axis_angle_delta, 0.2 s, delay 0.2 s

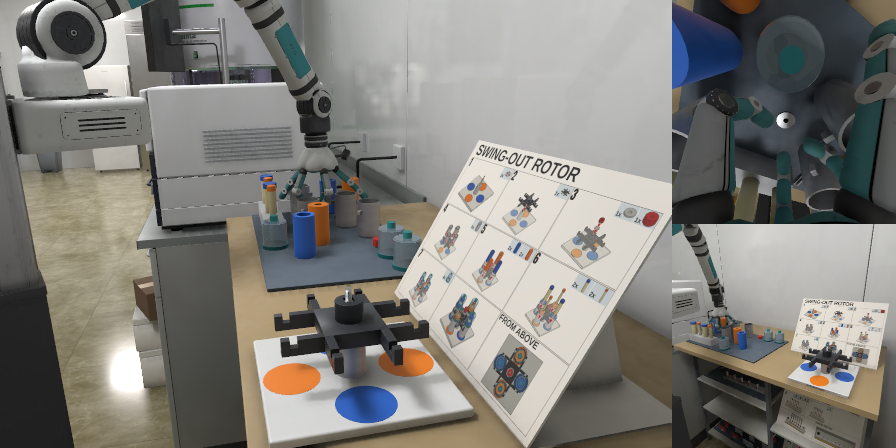R 616 81 59, 0 -2 -100, -73 -68 1, 47, tips 0 -31 132, 113 -37 129, 19 25 133, -19 25 132, -112 -36 129. Base. Camera -87 -1059 376, 53 80 -27, 83 -56 -3

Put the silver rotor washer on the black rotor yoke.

position: 0.0 -0.2 -2.2; rotation: 0.59 0.80 0.07 0.5; gripper: 4.7; thumb: 0.0 0.0 0.0; index: 0.1 0.0 0.0; middle: 0.0 0.0 0.0; ring: 0.1 -0.1 0.1; little: 0.0 0.0 0.0
